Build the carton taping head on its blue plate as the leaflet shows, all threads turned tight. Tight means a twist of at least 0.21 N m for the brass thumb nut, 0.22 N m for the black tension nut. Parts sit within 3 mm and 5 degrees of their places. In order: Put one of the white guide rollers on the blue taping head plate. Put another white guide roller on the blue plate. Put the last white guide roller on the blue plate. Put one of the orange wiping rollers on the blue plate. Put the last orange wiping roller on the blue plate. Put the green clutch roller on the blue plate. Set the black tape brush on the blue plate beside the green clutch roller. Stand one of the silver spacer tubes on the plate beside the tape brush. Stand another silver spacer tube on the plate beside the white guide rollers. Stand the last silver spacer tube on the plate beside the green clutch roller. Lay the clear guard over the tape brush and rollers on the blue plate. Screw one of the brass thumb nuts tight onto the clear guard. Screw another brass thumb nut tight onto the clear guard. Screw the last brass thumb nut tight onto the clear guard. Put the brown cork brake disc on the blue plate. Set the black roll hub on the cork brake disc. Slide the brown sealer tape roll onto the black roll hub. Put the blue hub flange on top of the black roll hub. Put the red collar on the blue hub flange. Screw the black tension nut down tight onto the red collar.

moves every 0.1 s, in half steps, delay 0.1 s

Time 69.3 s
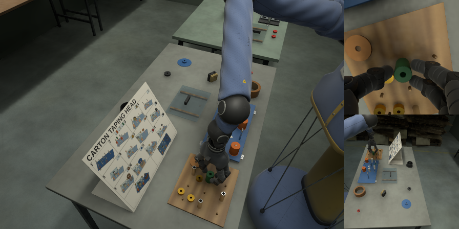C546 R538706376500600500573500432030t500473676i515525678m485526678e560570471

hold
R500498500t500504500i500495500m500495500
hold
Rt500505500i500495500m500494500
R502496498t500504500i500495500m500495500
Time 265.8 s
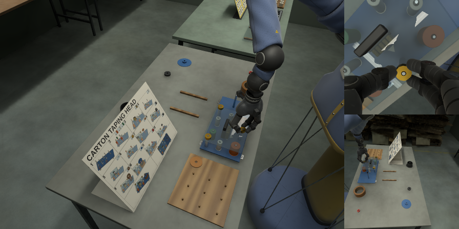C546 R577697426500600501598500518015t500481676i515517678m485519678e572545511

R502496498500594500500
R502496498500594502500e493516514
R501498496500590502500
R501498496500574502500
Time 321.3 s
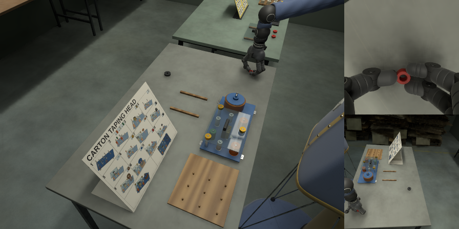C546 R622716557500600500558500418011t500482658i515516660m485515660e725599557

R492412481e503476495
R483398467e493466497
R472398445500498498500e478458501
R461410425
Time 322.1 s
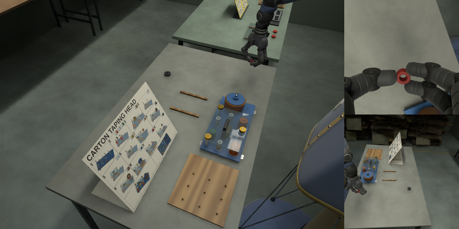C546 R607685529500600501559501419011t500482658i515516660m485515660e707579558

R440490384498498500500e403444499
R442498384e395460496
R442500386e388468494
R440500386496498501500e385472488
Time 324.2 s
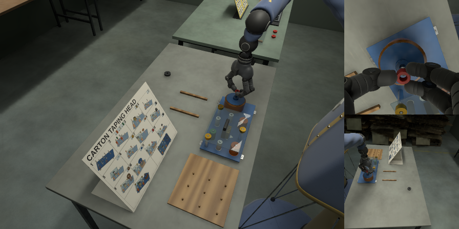C546 R581692480500600498560498420011t500482658i515516660m485515660e651566552

R500528498
R500522498
R501512496
hold
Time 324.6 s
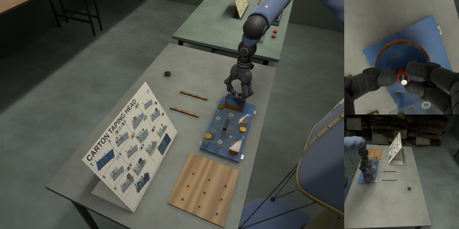C546 R581698480501600497560498420011t500482658i515515660m485515660e649569552

hold
hold
R500498498t500502499i500498499
R500496498500498500500t500501500i500499500m500499500
R502484498t500499500i500501500m500501500
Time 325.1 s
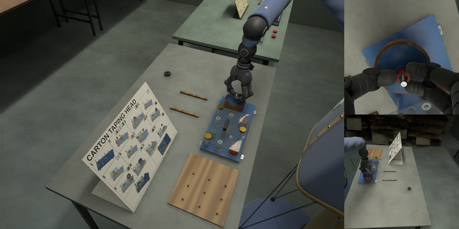C546 R581698480500600497560498420011t500482658i515515660m485515660e649570553

R498470498t500498500i500502500m500502500
R487450507t500496500i500504500m500504500
R472438522502496500500t500495500i500505500m500505500e521466493
R441452548502484500500t500489500i500510498m500513499e504474491
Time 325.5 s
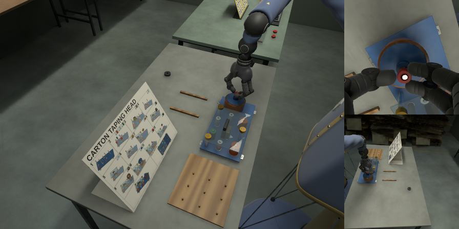C546 R579691481500600497561498421019t500479658i515523662m485519661e652564551

R411472569500472500500t500487500i500512497m500516499e486488491
R401488579500460500500t500490500i500510499m500512499e471496490
R401492581502452502500m500505500e465496489
R403492579503450503500t500498501e456496485
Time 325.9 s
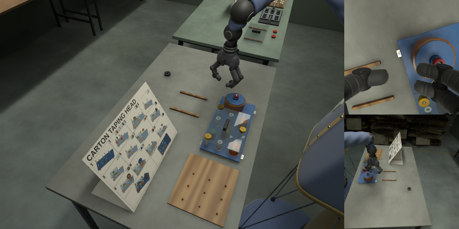C546 R560686496502600497578497438044t500466658i515533659m485533660e646562549

R405494578503450503500t500499500e451496482
R405496578503448503500i500500501e444498479
R403498581503448503500e440500476
R403500581505450503500
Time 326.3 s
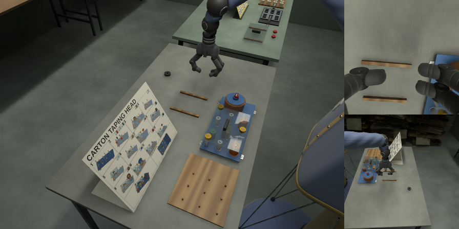C546 R539685514502600498596498473046t500465658i515534660m485533660e634560544

R405504580505450503500
R405506578503448503500
R403512579503448503500e423540476
R405522578503450503500e419550475
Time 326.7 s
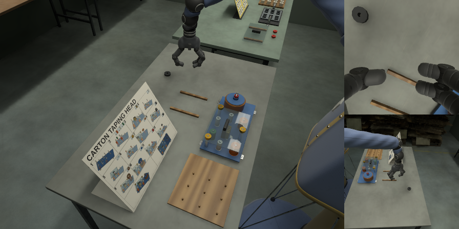C546 R518686532502600498599499511045t500465658i515533660m485533660e617564537

R408532575503452503500e416562473
R418544565503458503500e420570472
R434558553503468503500e426568471
R458556534505480503500e450566484
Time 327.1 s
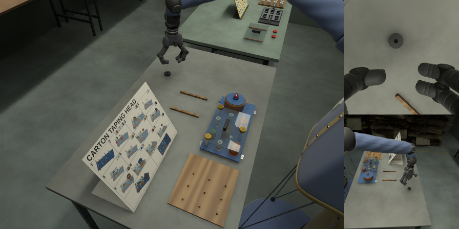C546 R498695548501600498590500543045t500465658i515533660m485533660e600576531

R479548517505490503500e471564498
R495534505e486546503
R500518500e492528502
R499506496
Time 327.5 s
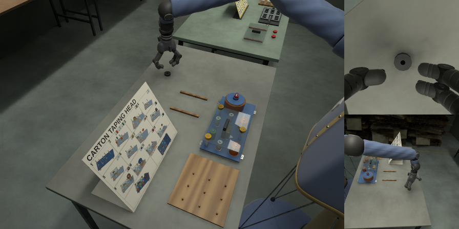C546 R494705552500600500587500549045t500465658i515533660m485533660e597584531

hold
hold
hold
R504508499
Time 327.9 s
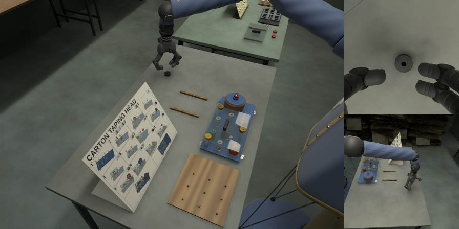C546 R494705552500600500587500549045t500465658i515533660m485533660e597585531

R504520499
R504534501
R502544502
R502544500
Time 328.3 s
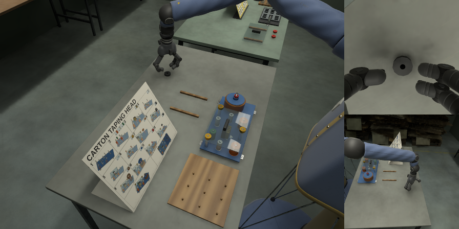C546 R494712552500600500587500549045t500465658i515533660m485533660e597589532

R502536498
R502522498
R502510498
R502502498
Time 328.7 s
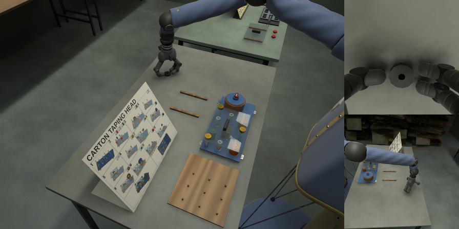C546 R494719552500600500587500549045t500465658i515533660m485533660e596593532

hold
R501498496
hold
Rt500503500i500496500m500496500
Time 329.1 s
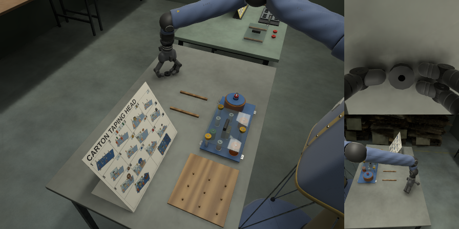C546 R494720552500600500587500549045t500465658i515533660m485533660e596593532

Ri500495500m500495500
Rt500505500i500495500m500495500
Rt500505500i500495500m500495500
Ri500495500m500495500
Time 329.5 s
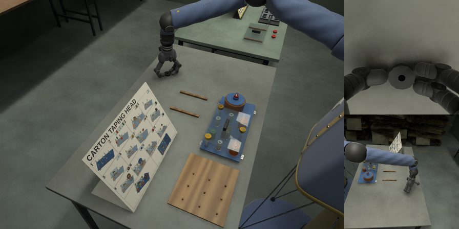C546 R494720552500600500587500549035t500470658i515528660m485528660e596593532

Rt500503500i500495500m500495500
Rt500498500i500500499m500495500
Rt500501499i500498499m500499499
Rt500504497i500496498m500498498
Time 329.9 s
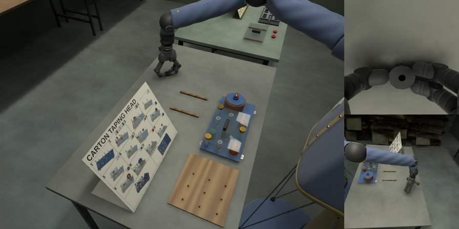C546 R494720552500600500587500549033t500470659i515526660m485524660e596593532

Rt500506498
hold
Rt500505499i500495499m500496499
hold
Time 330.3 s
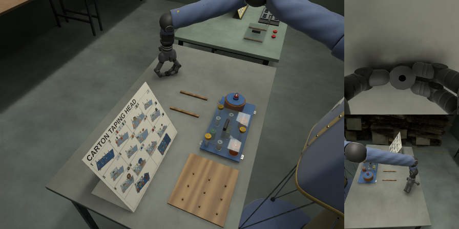C546 R494720552500600500587500549030t500472658i515525660m485525659e596593532

hold
Rt500506498i500494498m500495499
hold
hold
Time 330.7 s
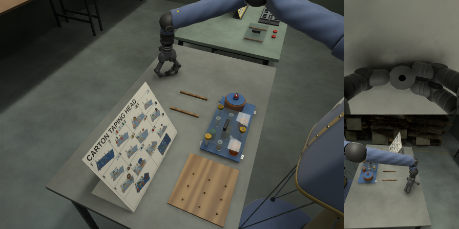C546 R494720552500600500587500549030t500472658i515525660m485524660e596593532

R502494498
R502484498
R502470498
R503446495500498500500i500494497m500495498
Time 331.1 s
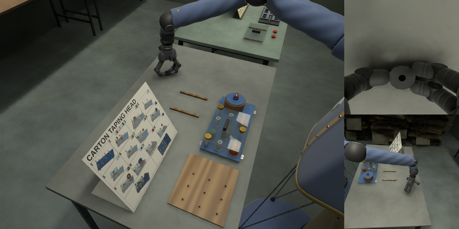C546 R494717552500600500587500549030t500472658i515525660m485524660e597592532

R508424490500494500500t500507498
R522406479500482500500i500493497
R539400465500470498500
R558408448500460498500t500507497m500494498
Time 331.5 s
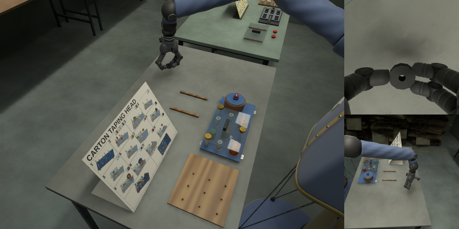C546 R499698548500600500580500560030t500472659i515524660m485524660e604578534

R572426435500454498500
R583446429498452498500e567440518
R586460426498452498500
R589472421498452498500
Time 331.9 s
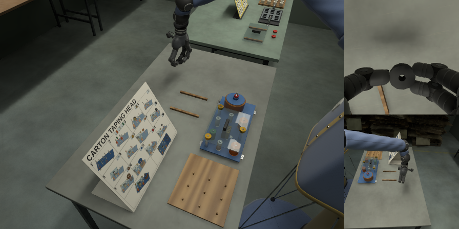C546 R514687536499600501558500582029t500472658i515524660m485523660e616566537

R591480419498452498500
R593488418498452498500
R593492418500452498500e552474511
R593496418499452496500e547476508
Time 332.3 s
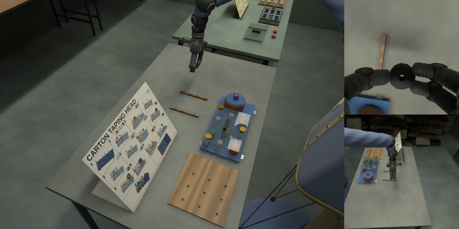C546 R536683517499600501521499598029t500472658i515524660m485523660e635556542

R592496416497452497500e545482509
R591498419498452498500e545490511
R593500418498452498500e543490509
R593502418498452498500e538492506
